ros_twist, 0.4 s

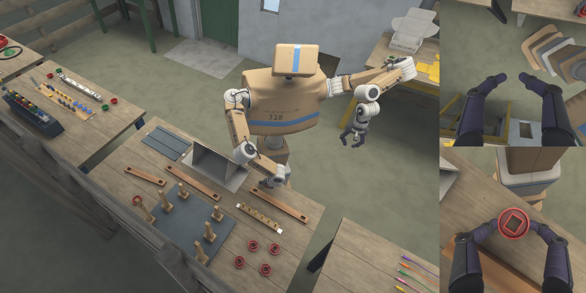R 279 -103 867, -41 7 -91, 17 98 0, 50, tips 0 -32 146, 0 34 146. L 308 263 1203, 2 4 -100, -53 -85 -5, 20, tips 0 19 146, 0 -18 147. Base. Camera 984 -451 2200, -61 6 -79, 14 99 -4

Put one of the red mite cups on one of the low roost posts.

right_twist: {linear: {x: -0.001, y: -0.002, z: 0.067}, angular: {x: 0.00, y: 0.00, z: 0.00}}
right_gripper: {position: 0.035}
right_thumb: {thumb_x: 0.000, thumb_y: 0.000, thumb_z: 0.000}
right_index: {index_x: 0.000, index_y: 0.000, index_z: 0.000}
left_twist: {linear: {x: 0.000, y: 0.000, z: 0.000}, angular: {x: 0.00, y: 0.00, z: 0.00}}
left_gripper: {position: 0.021}
left_thumb: {thumb_x: 0.000, thumb_y: 0.000, thumb_z: 0.000}
left_index: {index_x: 0.000, index_y: 0.000, index_z: 0.000}
cmd_vel: {linear: {x: 0.000, y: 0.000}, angular: {z: 0.000}}
